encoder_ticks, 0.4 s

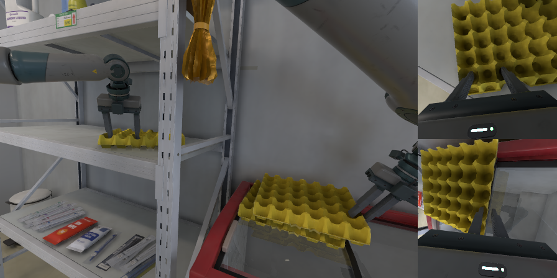R joints 151 123 -138 40 -85 74 -31, 205 -877 827, 45 17 -88, -59 -68 -43, 23. L joints 66 -8 -78 78 -141 91 70, 642 -201 996, 41 -6 -91, -16 -99 -1, 82. Torso joints 848. Camera -133 -247 1112, 93 -35 -14, -35 -94 6
3763,3446,482,2500,1078,2890,1697,23,2795,1955,1157,2936,447,3081,2848,82,848

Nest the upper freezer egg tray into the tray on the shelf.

3779,3452,490,2495,1057,2895,1693,15,2805,1964,1164,2910,487,3047,2763,82,848
